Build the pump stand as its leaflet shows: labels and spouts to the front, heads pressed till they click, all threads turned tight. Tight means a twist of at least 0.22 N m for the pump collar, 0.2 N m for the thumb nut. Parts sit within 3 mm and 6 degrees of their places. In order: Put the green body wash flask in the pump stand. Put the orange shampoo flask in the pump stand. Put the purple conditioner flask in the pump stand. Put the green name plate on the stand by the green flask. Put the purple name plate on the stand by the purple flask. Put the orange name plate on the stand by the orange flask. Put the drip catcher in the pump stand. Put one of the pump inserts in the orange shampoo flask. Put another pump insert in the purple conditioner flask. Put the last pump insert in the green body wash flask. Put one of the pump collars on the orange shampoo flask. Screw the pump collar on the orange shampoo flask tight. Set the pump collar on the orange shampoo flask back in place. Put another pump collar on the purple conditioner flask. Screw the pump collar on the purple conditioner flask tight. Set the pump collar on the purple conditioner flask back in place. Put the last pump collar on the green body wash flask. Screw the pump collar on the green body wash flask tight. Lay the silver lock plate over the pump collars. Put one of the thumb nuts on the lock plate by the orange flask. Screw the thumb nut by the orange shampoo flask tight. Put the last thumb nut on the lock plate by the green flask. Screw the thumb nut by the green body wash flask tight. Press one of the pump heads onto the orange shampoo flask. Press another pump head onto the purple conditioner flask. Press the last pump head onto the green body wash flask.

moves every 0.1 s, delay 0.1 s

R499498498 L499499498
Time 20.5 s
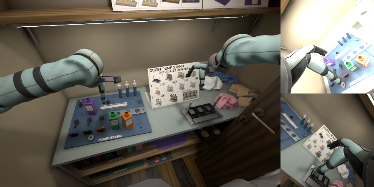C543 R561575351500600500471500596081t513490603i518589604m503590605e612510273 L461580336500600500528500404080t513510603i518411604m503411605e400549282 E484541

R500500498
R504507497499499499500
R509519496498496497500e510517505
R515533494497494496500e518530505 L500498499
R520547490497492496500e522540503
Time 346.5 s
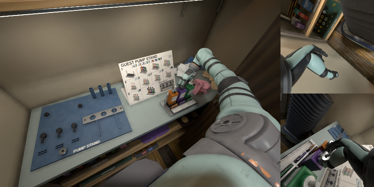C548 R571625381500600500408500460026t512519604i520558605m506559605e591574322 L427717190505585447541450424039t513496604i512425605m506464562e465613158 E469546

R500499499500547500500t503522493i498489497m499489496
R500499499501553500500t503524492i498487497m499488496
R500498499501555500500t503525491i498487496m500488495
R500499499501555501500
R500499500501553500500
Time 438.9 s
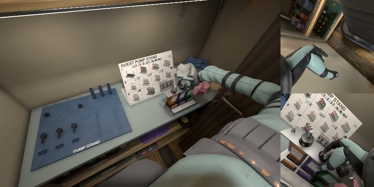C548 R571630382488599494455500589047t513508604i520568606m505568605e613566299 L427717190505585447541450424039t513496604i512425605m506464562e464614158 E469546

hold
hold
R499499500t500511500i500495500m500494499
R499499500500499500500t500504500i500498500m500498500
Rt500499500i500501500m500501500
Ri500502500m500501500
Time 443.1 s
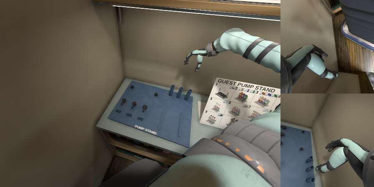C548 R571588382488599494454500589062t513502605i520577606m505576605e616544297 L427718190505585447541450424039t513496604i512425605m506464562e465614158 E469546

B503506550
B502504542
B502503533
B502502523
B501501513
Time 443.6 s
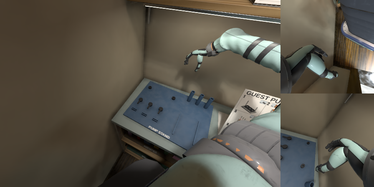C548 R571588382488599494454500589062t513502605i520577606m505576605e616544297 L427718190505585447541450424039t513496604i512425605m506464562e465614159 E469546

hold
hold
hold
hold
hold
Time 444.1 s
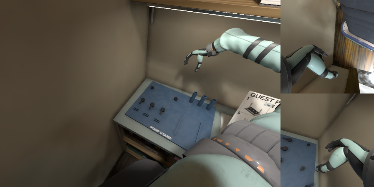C548 R571588382488599494454499589062t513502605i520577606m505576605e615544297 L427718190505585447541450424039t513496604i512425605m506464562e464614159 E469546

hold
R493505504500501499500t500504500i500497500m501495501
R487512508500502499500t500509500i500491500m501490501
R483515510501502499500t500510500i500490500m500495500
R482517510501502499500t500504500i500497500m500495500
R483517510501503499500t500503500i500497500m500497500e485484518
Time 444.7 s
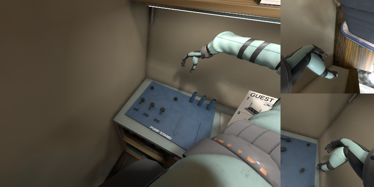C548 R566594385489599495456500590046t513510605i520568606m505569605e611538303 L427717190505585447541450424039t513496604i512425605m506464562e464614159 E469546

R483518512501504499500m500498500e491507516
R477525516501505498500t500499500i500499500m500499500e495542518
R468533520501505498500t500501500i500499500m500499500
R464536522502505497500t500506499i500496499m500496499
R462537523502505497500t500502500i500499500m500499500
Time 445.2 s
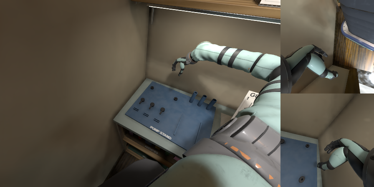C548 R554608394492600496463501593042t513512605i520566606m505566605e604556315 L427718190505585447541450424039t513496604i512425605m506464562e464614159 E469546

R462537522502505497500
R463537521502506497500
R464537521502506497500m500501500
R466538520502505497500
R470537518502505497500
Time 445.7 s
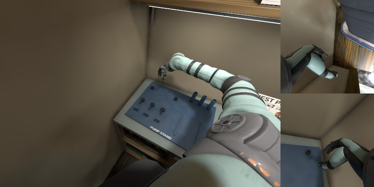C548 R535629406497600498473501596040t513513605i520566606m505565605e583577326 L427718190505585447541450424039t513496604i512425605m506464562e465614159 E469546

R475534514502504498500
R483527508
R491518504501501499500
R497509501
R499503499
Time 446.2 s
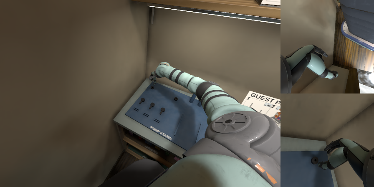C548 R526645412500600499477501597040t513513605i520566606m505566605e570585329 L428718190505585447541450424039t513496604i512425605m506464562e465614158 E469546

R500501499
hold
hold
R499499499
R500506498
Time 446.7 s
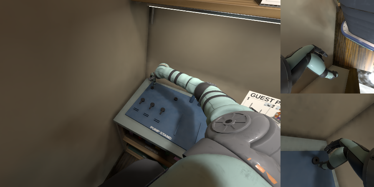C548 R526646412500600500477500597040t513513605i520566606m505566605e570585329 L427718190505585447541450424039t513496604i512425605m506464562e465614159 E469546

R501513497500501500500
R500518498
R500520499
R500517499
R499513499
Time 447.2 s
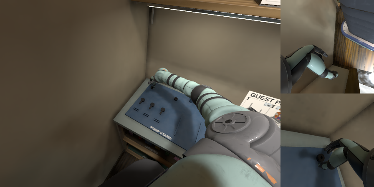C548 R526656411500600500478500598040t513513605i520566606m505566605e566589328 L427718190505585447541450424039t513496604i512425605m506464562e465614159 E469546

R500507499
R500502499
R500500499
hold
hold
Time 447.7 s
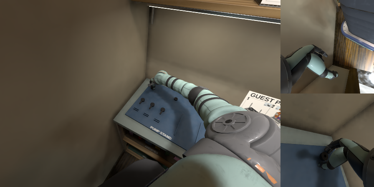C548 R526658411500600500478500598040t513513605i520565606m505566605e564590327 L427718190505585447541450424039t513496604i512425605m506464562e465614159 E469546

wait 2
Rt500503500i500496500m500497500
Rt500505500i500494500m500495500
Rt500505500i500494500m500495500
Rt500505500i500494500m500495500
Rt500505500i500493500m500495500
Rt499505500i500493500m500495500
Rt499505500i500493500m500495500
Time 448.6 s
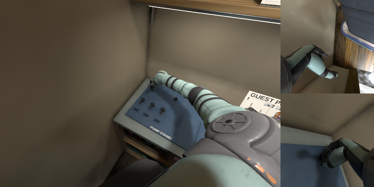C548 R526658411500600500478500598024t513520605i520556606m505558605e564590327 L427718190505585447541450424039t513496604i512425605m506464562e465614159 E469546

Rt500500499i500498500m500495500
Rt501504499i499496499m500498499
Rt501512497i499493498m500497498
Rt501518495i499491497m500495497
Rt501514496i499493497m500496498
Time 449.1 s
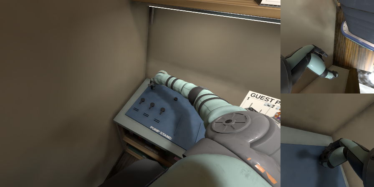C548 R526658411500600500478500598020t512521605i521553606m505555605e564590327 L427718190505585447541450424039t513496604i512425605m506464562e465614159 E469546

Rt502513497
Rt502512497m500495498
hold
R499494499
R500489499
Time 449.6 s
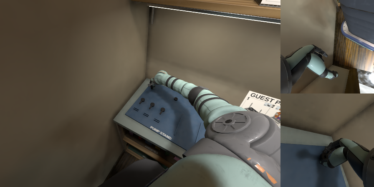C548 R526658411500600500478500598020t512522604i521553605m506555605e565590327 L427718190505585447541450424039t513496604i512425605m506464562e465614159 E469546

R500482499
R499477499
R500478499
R500483499
R500489499
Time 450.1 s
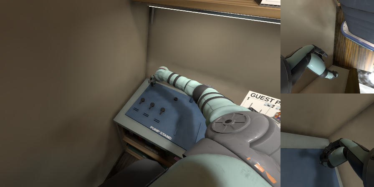C548 R526649411500600500478500598020t512522604i521553605m506555605e570587328 L427718190505585447541450424039t513496604i512425605m506464562e465614159 E469546

R499494499
hold
R500497500
hold
hold
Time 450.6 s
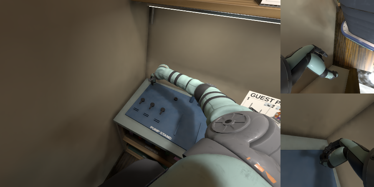C548 R526647411500600500478500598020t512522604i521553605m506555605e570586328 L427718190505585447541450424039t513496604i512425605m506464562e465614159 E469546

R499489499
R499479499
R500466499
R500455499
R499447498t503513497i498492498
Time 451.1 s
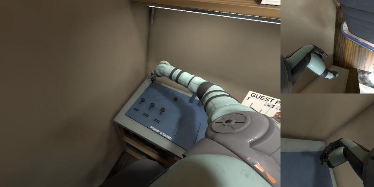C548 R526636411500600500478500598020t512522604i521553605m506555605e574581329 L427718190505585447541450424039t513496604i512425605m506464562e465614158 E469546

R499445498500499500500t503515496i498491498m499494498
R501448496500495500500t503516496m499493498
R504455494499491500500t502517495i498489497
R507466490499485500500e518481496
R509478486500479500500e521484493
